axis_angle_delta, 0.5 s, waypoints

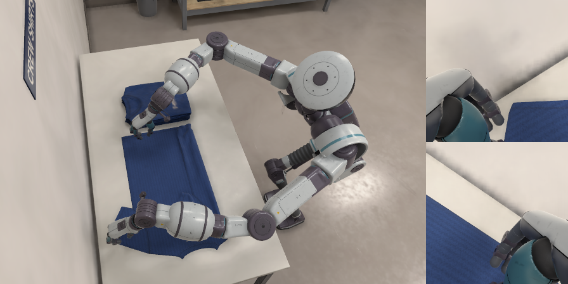R 891 -251 73, -2 0 -100, 100 1 -2, 24, tips 21 36 153, 30 80 155, 6 80 154. L 1066 249 69, 0 -1 -100, -100 0 0, 24, tips 21 -36 153, 30 -80 155, 6 -81 154. Base. Camera 926 817 1509, -21 -54 -82, -96 28 6

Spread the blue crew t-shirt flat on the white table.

right position: 8.0 -3.1 -2.2; rotation: 0.24 -0.78 -0.58 0.8; gripper: 3.5; thumb: 0.1 -0.6 0.0; index: 0.0 0.6 0.0; middle: 0.0 0.6 0.0
left position: 2.8 -4.4 -1.5; rotation: 0.49 -0.86 0.13 0.3; gripper: 3.6; thumb: 0.1 0.7 0.0; index: 0.0 -0.6 0.0; middle: 0.0 -0.5 0.0
base: 0.0 0.0 0.0
